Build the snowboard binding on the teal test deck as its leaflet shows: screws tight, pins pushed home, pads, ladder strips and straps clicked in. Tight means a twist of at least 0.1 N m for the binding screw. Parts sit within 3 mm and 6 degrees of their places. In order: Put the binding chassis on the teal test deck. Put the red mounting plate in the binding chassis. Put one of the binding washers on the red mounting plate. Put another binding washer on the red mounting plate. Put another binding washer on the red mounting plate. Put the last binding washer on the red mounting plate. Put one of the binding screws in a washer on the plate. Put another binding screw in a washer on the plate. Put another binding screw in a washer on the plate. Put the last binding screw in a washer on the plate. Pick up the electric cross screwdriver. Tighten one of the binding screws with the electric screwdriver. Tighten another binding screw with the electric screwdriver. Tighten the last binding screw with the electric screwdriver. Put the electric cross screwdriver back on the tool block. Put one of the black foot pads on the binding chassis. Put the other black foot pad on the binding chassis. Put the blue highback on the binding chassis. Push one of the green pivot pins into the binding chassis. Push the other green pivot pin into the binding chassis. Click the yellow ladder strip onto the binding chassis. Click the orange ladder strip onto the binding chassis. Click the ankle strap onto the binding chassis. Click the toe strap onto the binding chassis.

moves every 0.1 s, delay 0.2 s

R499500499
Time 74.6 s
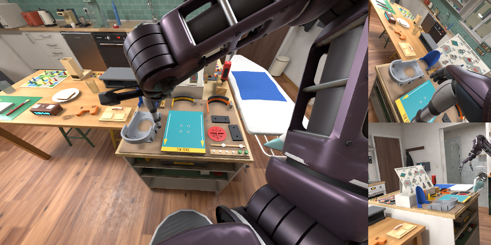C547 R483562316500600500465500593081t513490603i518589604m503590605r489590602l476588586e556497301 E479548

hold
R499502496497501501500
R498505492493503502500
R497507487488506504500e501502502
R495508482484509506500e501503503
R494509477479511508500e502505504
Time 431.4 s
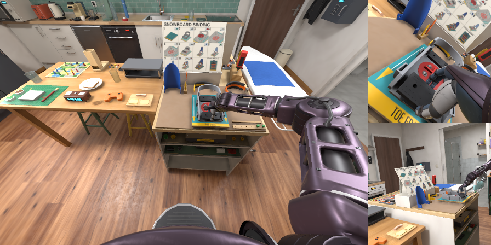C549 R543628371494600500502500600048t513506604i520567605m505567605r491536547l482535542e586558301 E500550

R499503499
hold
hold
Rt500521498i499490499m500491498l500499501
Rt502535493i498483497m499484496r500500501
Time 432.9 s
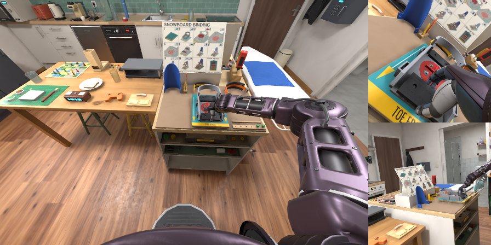C549 R543630372494600500502500600046t513508605i520566605m505566605r492536547l481535543e586559301 E500550

R500512499
R500514499
R500516499
R500518499
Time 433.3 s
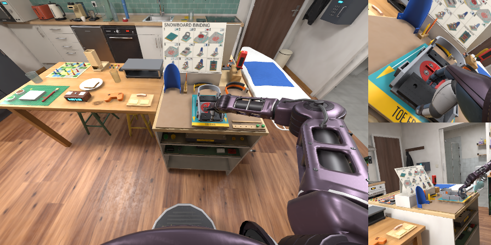C549 R543630372494600501502499600046t513507604i520566605m505566605r492536547l481535543e586559302 E500550

R500520499e497506500
R500521498
R500521498
hold
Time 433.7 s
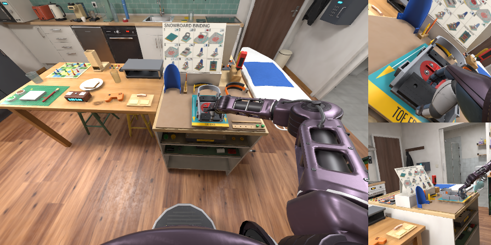C549 R543632373493600502502498600046t512507604i520565605m505565604r492536547l481535543e585561303 E500550

hold
R500512498
R500505498
R500498498498500500500
R500493498
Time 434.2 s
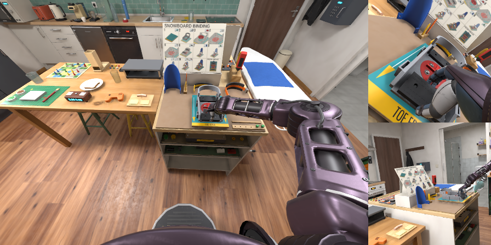C549 R543632373494600502502499600046t512507604i520565605m505565604r492536547l481535543e585560303 E500550

R500493498
R499493498
hold
hold
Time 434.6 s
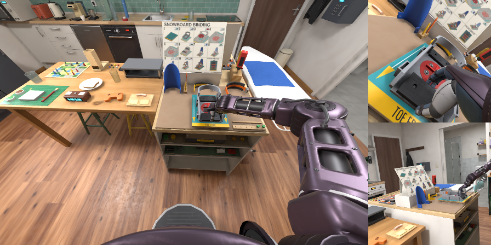C549 R543631371494600500502500600046t513507605i520565605m505565605r492536547l481535543e586559300 E500550

hold
R499496499m500479493
R499497499t502532493i499483497m500484495
Rt500511499i500494499m500494499
Rt500499500i500501500m499501500
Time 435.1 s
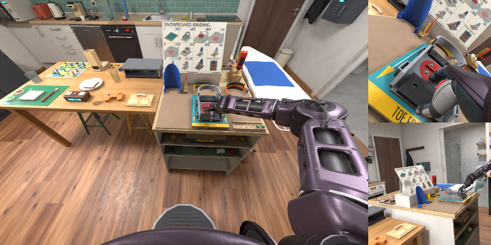C549 R543631371494600500502500600046t513507605i520566605m505566605r492536547l481535543e586559300 E500550

Rt500497500i500503500m499503500
R499498498t500496499i500505500m500505500
Rt500491499i499513500m500513500r500498502l501499503
Rt500494500i500509500m501510500r500498503l500499503
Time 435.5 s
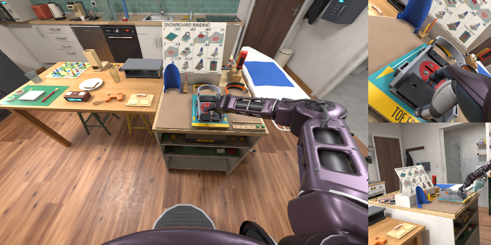C549 R543630371494600500502500600051t513504605i520568605m505568605r492536547l481535543e586559301 E500550

Rt500498500i500505500m500505500r500498506l501498504
Rt500502501l500499502
Rt500503500m500499500
Rr500500502l500500501
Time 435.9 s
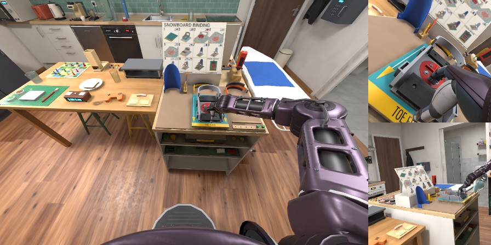C549 R543630371494600500502500600067t513499604i520578605m505578606r492534551l482534547e586559301 E500550

Rr500500502
Rl501500501
R500498499l501500501
R499493499r500500501l500500501
R499487499l500500501
R499480499l500500501
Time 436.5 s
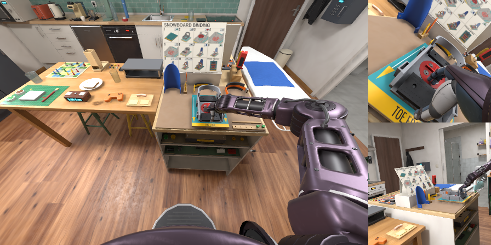C549 R543630371494600500502500600064t513501604i520578606m505577606r492534555l482533549e586559301 E500550

R499475499
R499477499e503484499
R499482499
R499490499
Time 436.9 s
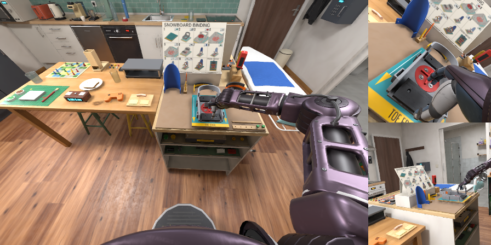C549 R543622371494600500502500600064t513501604i520578606m505577606r492534556l482533550e588555300 E500550

hold
hold
R499499499
R499496499e500496500
R499489499e500490500
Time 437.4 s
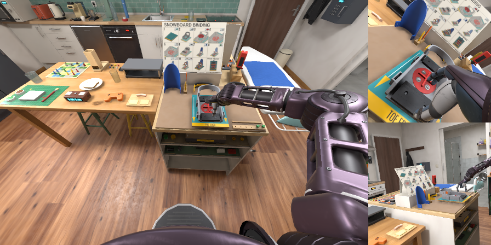C549 R543618371494600500502500600064t513501604i520578606m505577606r492534556l482533550e588551300 E500550

R499482499e501484500
R499477499e500479500
R499475499e501477500
R498476499e500478500
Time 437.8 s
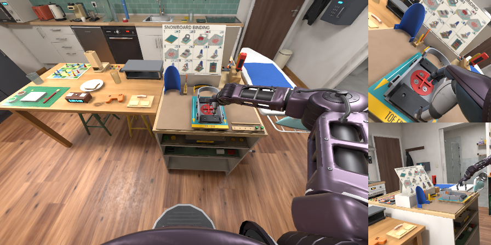C549 R543617371494600500502500600064t513501604i520578606m505577606r492534556l482533550e588552300 E500550

R499477499e501478500
R499478499e500479500
R499480499e501481500
R498480499e500481500
